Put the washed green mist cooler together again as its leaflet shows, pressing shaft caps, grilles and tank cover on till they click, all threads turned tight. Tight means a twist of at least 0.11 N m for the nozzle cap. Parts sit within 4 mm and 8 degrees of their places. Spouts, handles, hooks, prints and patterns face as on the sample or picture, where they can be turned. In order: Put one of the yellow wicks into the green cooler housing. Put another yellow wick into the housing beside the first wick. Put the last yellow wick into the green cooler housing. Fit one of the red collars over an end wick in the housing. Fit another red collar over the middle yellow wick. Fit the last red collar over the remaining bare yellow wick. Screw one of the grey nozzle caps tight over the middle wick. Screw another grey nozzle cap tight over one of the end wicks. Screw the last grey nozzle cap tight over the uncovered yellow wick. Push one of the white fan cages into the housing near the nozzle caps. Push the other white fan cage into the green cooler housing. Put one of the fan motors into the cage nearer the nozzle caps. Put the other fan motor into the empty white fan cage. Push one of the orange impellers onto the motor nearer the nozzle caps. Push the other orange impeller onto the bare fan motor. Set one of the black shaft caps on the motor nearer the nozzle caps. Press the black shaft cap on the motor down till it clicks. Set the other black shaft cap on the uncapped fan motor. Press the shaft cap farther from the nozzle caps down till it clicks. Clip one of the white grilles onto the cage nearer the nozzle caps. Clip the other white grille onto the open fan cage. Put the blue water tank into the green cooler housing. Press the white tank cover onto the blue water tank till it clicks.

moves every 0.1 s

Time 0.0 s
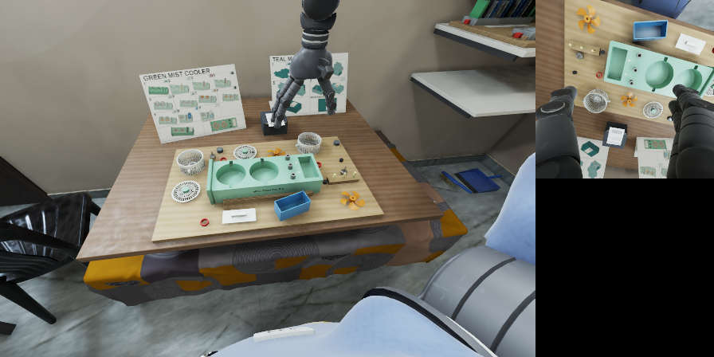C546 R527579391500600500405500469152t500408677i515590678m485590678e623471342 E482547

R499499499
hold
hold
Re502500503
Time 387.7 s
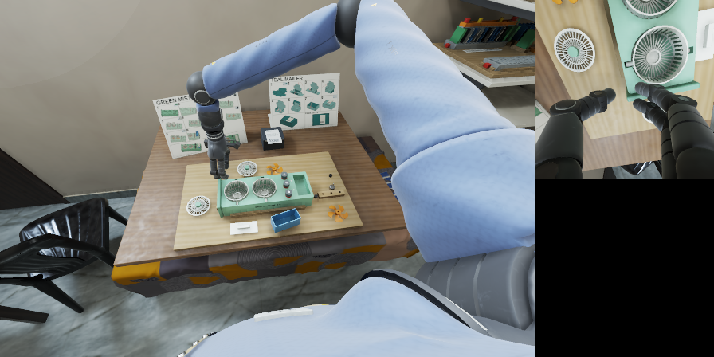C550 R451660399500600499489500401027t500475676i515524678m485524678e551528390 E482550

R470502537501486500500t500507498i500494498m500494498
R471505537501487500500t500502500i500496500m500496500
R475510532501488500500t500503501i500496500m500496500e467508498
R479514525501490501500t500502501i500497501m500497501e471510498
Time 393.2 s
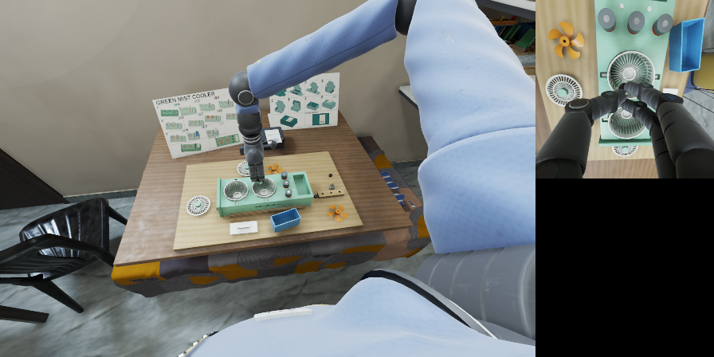C550 R489658386506600494512494401000t500492675i515509678m485503676e580521386 E482550

R512505490
R505510496
R501515498
R499519499i500487495
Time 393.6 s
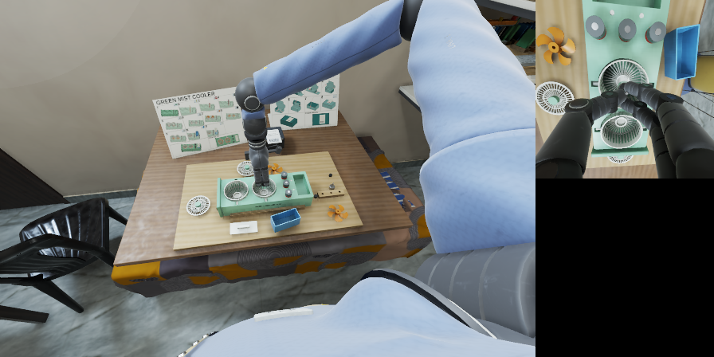C550 R493662384507600493512492401000t500492675i515509678m485503676e582524387 E482550

R499518499
R500513498
R500506498
hold
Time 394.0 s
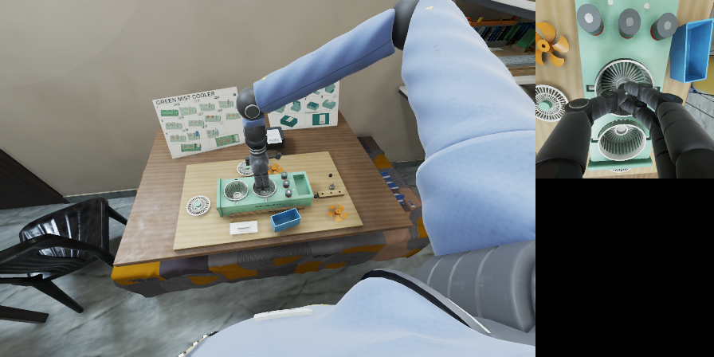C550 R493669384507599492512492401000t500491675i515508679m485503676e581529387 E482550

hold
hold
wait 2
R499502500499500499500
R499504500498500497500e489503503
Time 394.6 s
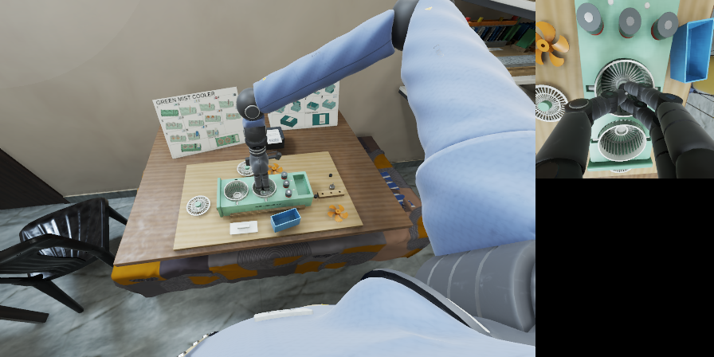C550 R493669384507599492512491401000t500491675i515508679m485503676e580529388 E482550

R499505500e490501502
R499504499i500487494m500494498
R500502498
hold
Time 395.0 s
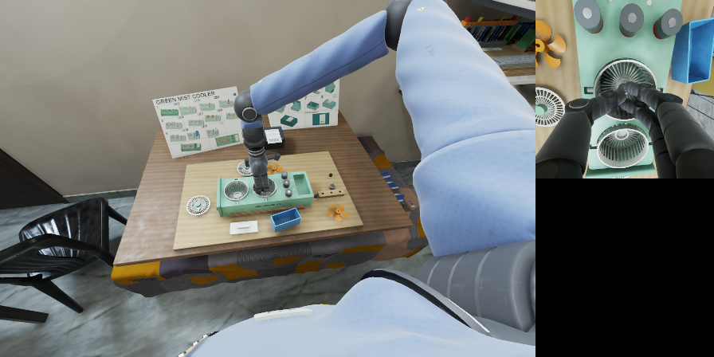C550 R493671384509599491512490401000t500491675i515508678m485503676e578529388 E482550

hold
hold
Rt500507497i500489495m500497498
Rt500504499i500491496m500498499
R499501498503500503500t500503500i500492497m500499500
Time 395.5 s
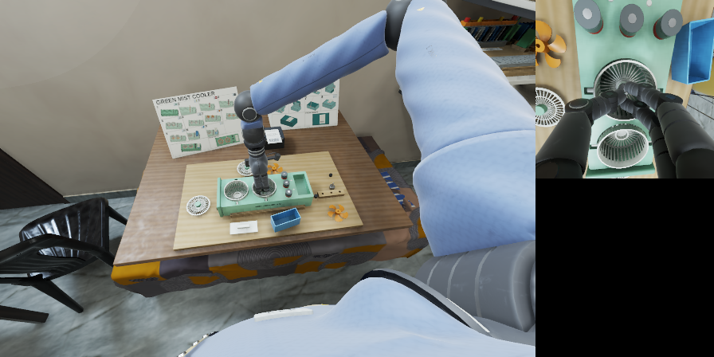C550 R493671384509599491512490401000t500491676i515508678m485503676e578529388 E482550

R500503497508499507500t500502500i500493497m500501500
R501505496509500508500t500502499i500494497
R501506496505500505500t500502499i500495498m500501500
R499507498t500502499i500497499
